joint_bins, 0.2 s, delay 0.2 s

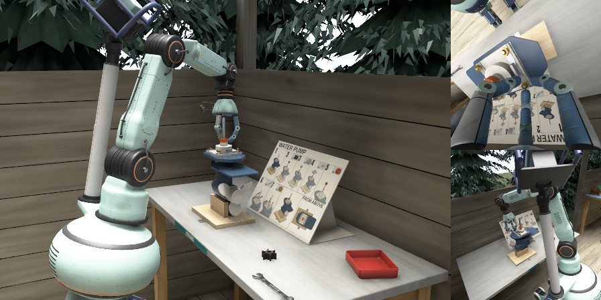R joints -27 5 94 -12 81 1, 373 144 1013, -11 -18 -98, 87 47 -18, 20, tips 0 -18 147, 16 9 147, -16 9 147. Torso joints 140. Base. Camera -430 -1376 1313, 46 87 -20, 88 -47 0

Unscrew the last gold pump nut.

118 113 149 119 114 205 35 128 128 128 128 128 128 128 128 128 128 128 128 128
